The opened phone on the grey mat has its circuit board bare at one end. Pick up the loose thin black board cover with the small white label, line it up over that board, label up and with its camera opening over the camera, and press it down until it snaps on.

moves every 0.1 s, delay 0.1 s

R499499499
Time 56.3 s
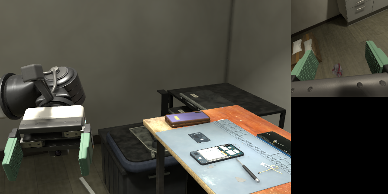C520 R467565351508531405400504493094e438555399

R501499502501500496500
R504500507503500491500
R508501513506501485500
R512502518509501478500
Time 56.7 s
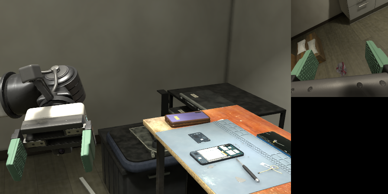C520 R469566353511533406401513493094e438554400

R516503524512502472500
R518504528515504467500
R520504531517505465500
R520505532519506465500
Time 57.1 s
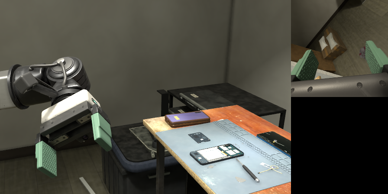C520 R476568364523542412416554504094e440552406

R520505532521507466500
R520505532522508467500
R520505532523510468500
R520505532525511469500
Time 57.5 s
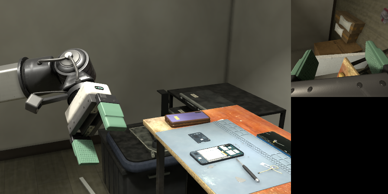C520 R485571378538552423453582532094e441550414

R520505532526511471500
R519505532526512472500
R519505532527513473500
R519505532529514475500
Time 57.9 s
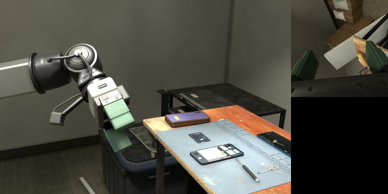C520 R494573392550559437497574567094e444549420

R519505532530514477500
R519505532530515478500
R519505531531516479500
R519505531532517481500
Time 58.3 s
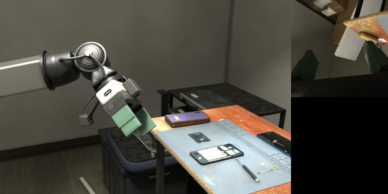C520 R502576406559565452534534588094e448549426

R518505532533517483500
R518505532533517484500
R518505531533518485500
R518506531533519487500
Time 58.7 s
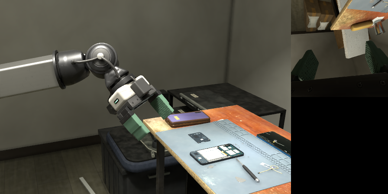C520 R511579420566568468558481579094e453550432

R518506531534519489500
R518506531535518490500
R518506531535519491500
R518507532535519493500
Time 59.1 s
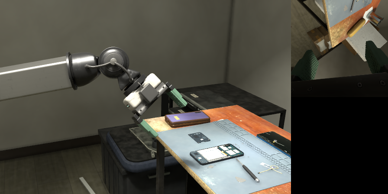C520 R519582434570569484569439540094e459552437

R518508533534519495500
R519508534534518496500
R519508534533517497500
R519508532531516499500
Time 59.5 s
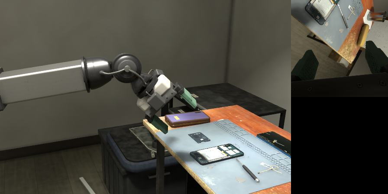C520 R527586448573568499567427486094e466556444

R517509530529515500500
R516508529528515501500
R515508527527514502500
R514508526525513502500
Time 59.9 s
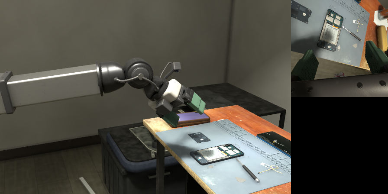C520 R535591461574566511559443442094e473561450

R515510527524513503500
R517512529523512504500
R518513530522511504500
R517514531521510504500
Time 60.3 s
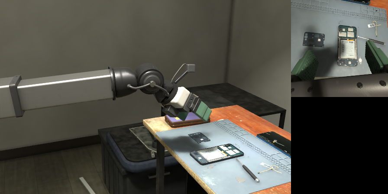C520 R542596474574564520548471417094e480566457

R517516531517508504500
R517519530512506504500
R515518526508503504500
R511516520506502503500
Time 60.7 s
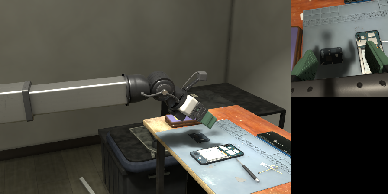C520 R550604487573564526539493408094e489573467

R507512513505502502500
R504507508503501502500
R502502503
hold
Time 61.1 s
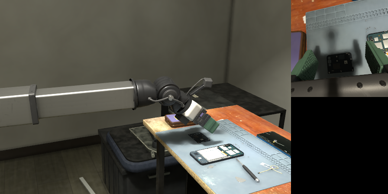C520 R553610492571565528537500407094e493578472

hold
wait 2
R500497499
R499496499
R499496498
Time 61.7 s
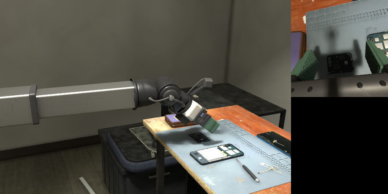C520 R553610492571565528537500407094e494578472

hold
hold
hold
R498505503500500500497
R497512505
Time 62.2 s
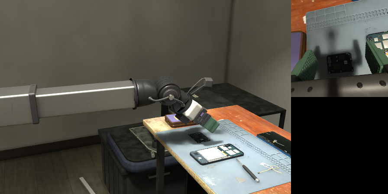C520 R553609492571565528537500407094e494578472

R497517505500501499497
R497518503501501499497
R498515502501500500497
R499508500500500500497
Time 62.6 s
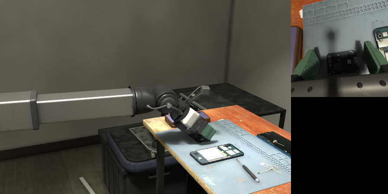C520 R552617494572564528536500407087e492585474

R499505500500500500497
R499504500500500500497
R500502499500500500497
R500499499500500500497
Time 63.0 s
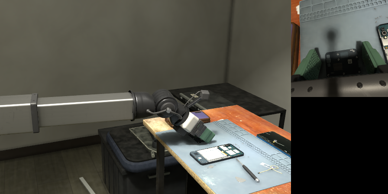C520 R552620495572564528536500407081e492588474

R499499499500500500497
R499499500500500500497
R500499499500500500497
R500499499500500500497
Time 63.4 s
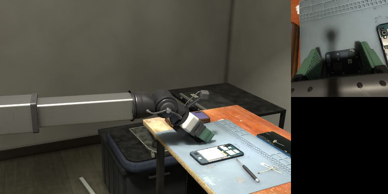C520 R552620495572564528536500407075e492588474

R500499499500500500497
R499499500500500500497
R499499500500500500497
R499499499500500500497
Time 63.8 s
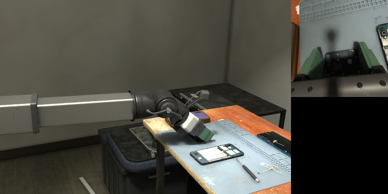C520 R552620495572564528536500407069e492588474

R500499499500500500497
hold
R500499499500500500497
R500499499500500500497
R500499499500500500497
R500499500500500500497
hold
R500498499500500500497
R501491495
R504483490500499500500
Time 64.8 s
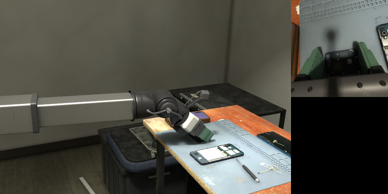C520 R552620495572564528536500407068e492588474

R510481479
R517484467500499500500
R520491460
R521497460500499500500
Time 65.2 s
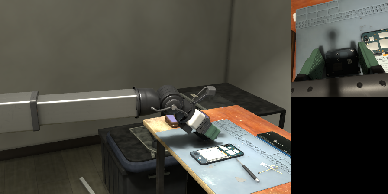C520 R556614486571564529538500407068e497583466

R518501465
R514502472
R509502481
R506501487
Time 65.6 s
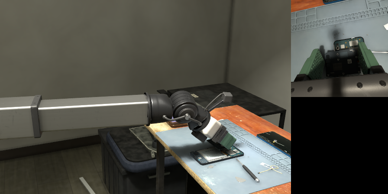C520 R564615472571564530539500408068e504583453

hold
hold
hold
R499498499
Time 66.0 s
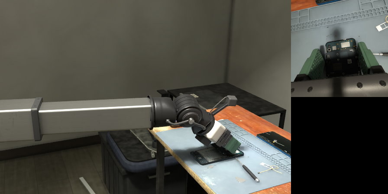C520 R566615469571564529538500408068e506584450

R500498499
R506498501
R511499504
R513501505
R511502504
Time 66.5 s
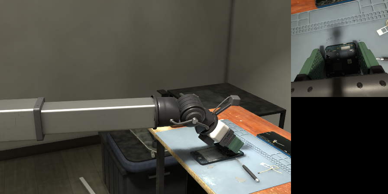C520 R569616470571564529538500408068e508584451

R507502502
R503502501
R501501500
R500500499
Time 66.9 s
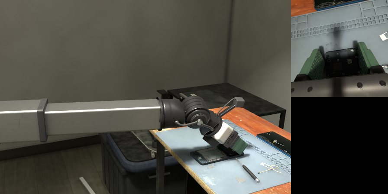C520 R572618471571564529538500408068e512586452

R499500499
hold
hold
R500498499
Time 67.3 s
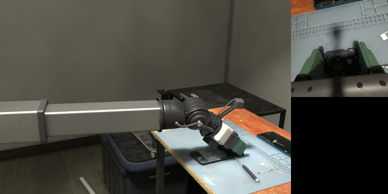C520 R572618471571564529538500408068e512586452

hold
hold
R499498499500500500507
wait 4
R500495500
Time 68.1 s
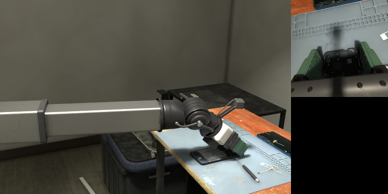C520 R572618471571564529538500408075e512586452

R500492499500500500470
R500492498
R500495497
hold
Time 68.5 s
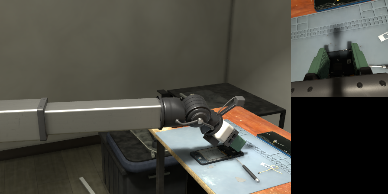C520 R572616470571564529538500408045e512585452

R499498499501500500469
hold
hold
hold
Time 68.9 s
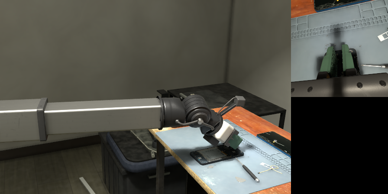C520 R572616470571564530538500408014e512585451

hold
R500501499
R500504499
R500506499
R499505500
R499505500
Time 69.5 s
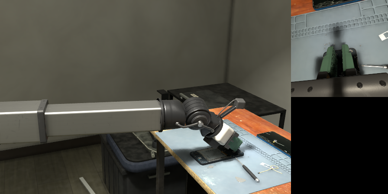C520 R572618470571564530538500408014e512587451

R499507500
hold
R500506499
R500501499
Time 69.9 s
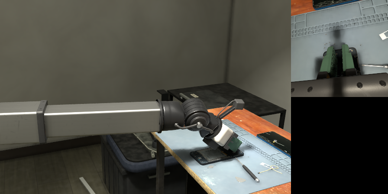C520 R571619470571563530538500408014e512587451

R501496500
R505495502
R508496502
R506500501
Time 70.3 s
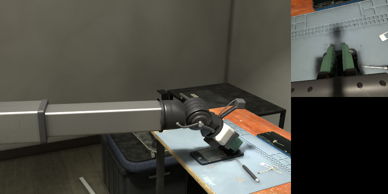C520 R573618471571564530538500408014e513586452

R501503500
R499504499
R499506499
hold
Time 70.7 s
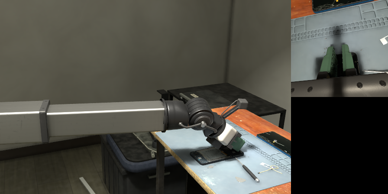C520 R574619471571564530538500408014e514587452

R500505500
R500498500
R499491500499500501540
R497484499500500500540
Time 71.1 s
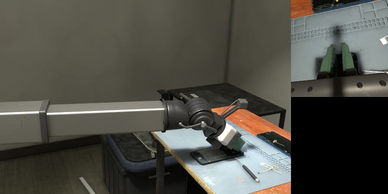C520 R574618471571564530538500408014e514587452

R495481499500500500540
R493486498500500500540
R493492499500500500540
hold
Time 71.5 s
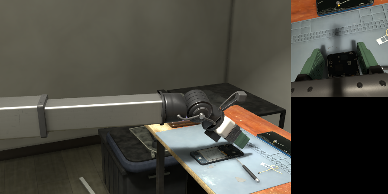C520 R572613471571564529538500408081e513582452

R499497499
hold
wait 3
R497490499
R493481498
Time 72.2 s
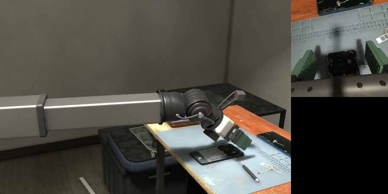C520 R572612471571564529538500408094e512581452

R487472497
R481466496
R473464494
R468466493
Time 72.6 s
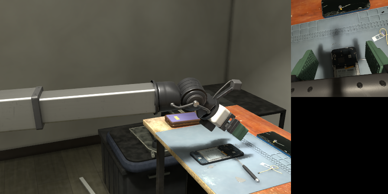C520 R567602470571564529538500408094e507572451

R468472493
R472479494
R478485495
R483489496
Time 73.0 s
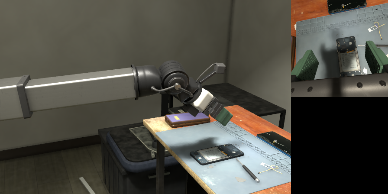C520 R554591467571564529538500408094e494562449

R491494497
hold
hold
hold
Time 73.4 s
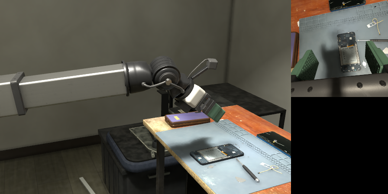C520 R549589466571564529538500408094e490560448

hold
hold
hold
hold
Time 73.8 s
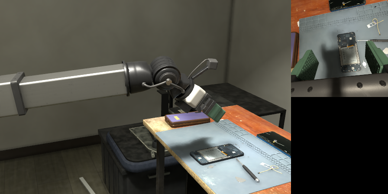C520 R550589466571564529538500408094e490560448

hold
hold
